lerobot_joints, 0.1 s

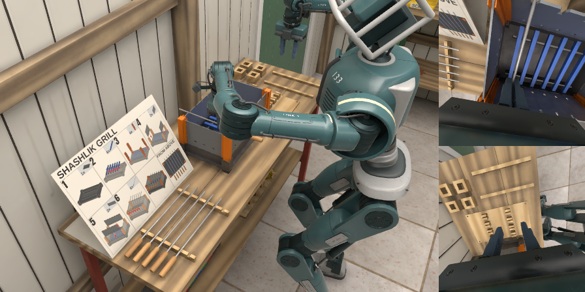R joints 105 89 -89 129 -79 103 -35, 308 -360 218, 0 0 -100, -97 24 0, 38. L joints 101 23 -103 95 99 -81 56, 458 56 149, 0 0 -100, -25 -97 0, 4. Torso joints 355. Base. Camera 161 1125 1041, 20 -72 -67, -96 -28 0
{"right_j1.pos": 105.0, "right_j2.pos": 88.7, "right_j3.pos": -88.7, "right_j4.pos": 128.8, "right_j5.pos": -79.1, "right_j6.pos": 102.6, "right_j7.pos": -34.5, "right_grip.pos": 34, "left_j1.pos": 100.9, "left_j2.pos": 22.5, "left_j3.pos": -102.7, "left_j4.pos": 94.8, "left_j5.pos": 99.3, "left_j6.pos": -80.6, "left_j7.pos": 56.2, "left_grip.pos": 4, "t1.pos": 355.4, "forward.pos": 0.0, "left.pos": 0.0, "turn_left.pos": 0.0}

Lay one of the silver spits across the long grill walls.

{"right_j1.pos": 105.0, "right_j2.pos": 88.7, "right_j3.pos": -88.7, "right_j4.pos": 128.8, "right_j5.pos": -79.1, "right_j6.pos": 102.6, "right_j7.pos": -34.5, "right_grip.pos": 34, "left_j1.pos": 100.8, "left_j2.pos": 22.5, "left_j3.pos": -102.8, "left_j4.pos": 94.8, "left_j5.pos": 99.2, "left_j6.pos": -80.5, "left_j7.pos": 56.2, "left_grip.pos": 33, "t1.pos": 355.4, "forward.pos": 0.0, "left.pos": 0.0, "turn_left.pos": 0.0}
